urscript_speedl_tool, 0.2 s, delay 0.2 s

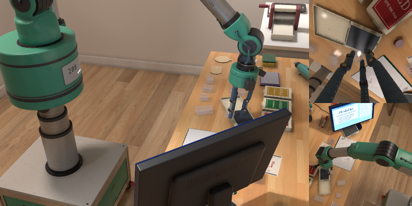R 279 775 1154, -10 99 4, 94 11 -34, 37. Camera 826, -2 53 85, 100 4 0

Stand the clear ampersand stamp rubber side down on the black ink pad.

speedl(in_tool([0.054, 0.097, 0.001, 0.00, 0.00, 0.00]), a=5)
rq_move(187)
